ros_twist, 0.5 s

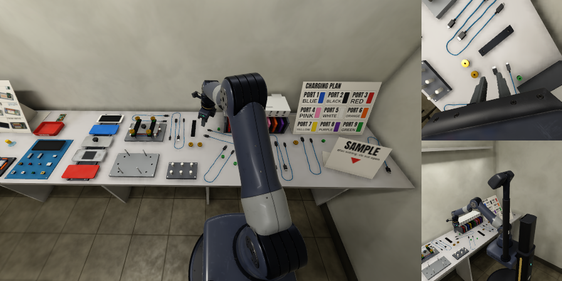R 638 188 903, 6 16 -99, 93 -36 0, 24. Base. Head 0 52. Camera 17 154 1541, 61 0 -79, 0 -100 0

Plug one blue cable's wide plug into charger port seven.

twist: {linear: {x: 0.006, y: 0.010, z: -0.026}, angular: {x: 0.00, y: 0.01, z: 0.02}}
gripper: {position: 0.024}
cmd_vel: {linear: {x: 0.000, y: 0.000}, angular: {z: 0.000}}
head: {pan: 0.00, tilt: 0.00}
